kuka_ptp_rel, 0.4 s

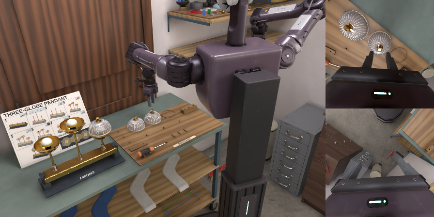R joints -24 129 23 109 -76 31 157, 425 -369 364, -7 -3 -100, 48 88 -6, 110. L joints 94 25 -124 63 -61 17 1, 596 235 138, 0 0 -100, 77 -64 0, 36. Torso joints 858. Base. Camera -858 536 933, 84 -22 -49, -27 -96 -4

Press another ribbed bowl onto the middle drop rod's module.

R: PTP_REL {A1 -0.08, A2 0.05, A3 0.01, A4 -0.08, A5 0.04, A6 0.03, A7 -0.02}
L: PTP_REL {A1 -0.64, A2 -0.28, A3 -0.09, A4 -0.61, A5 0.42, A6 -0.07, A7 -0.12}
